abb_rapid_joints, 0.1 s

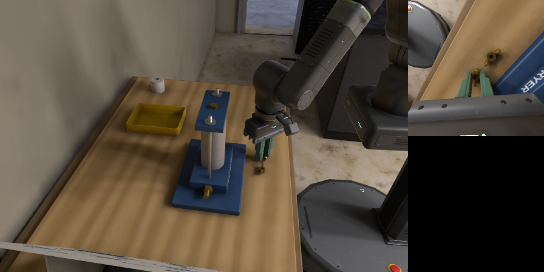R joints -36 48 93 0 39 91, 482 229 831, -1 0 -100, 82 58 -1, 16. Torso joints 464. Base. Camera 592 883 1408, 6 -78 -62, -100 -8 0
MoveAbsJ [-36.2,48.5,92.6,0.0,39.2,91.1], vmax, fine, tool0;
g_MoveTo 15.5;
Set_torso [463.8];
Set_base [0.0,0.0,0.0];

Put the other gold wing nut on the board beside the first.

MoveAbsJ [-36.1,48.5,92.5,0.0,39.4,91.0], vmax, fine, tool0;
g_MoveTo 40.5;
Set_base [-0.1,-0.1,0.0];
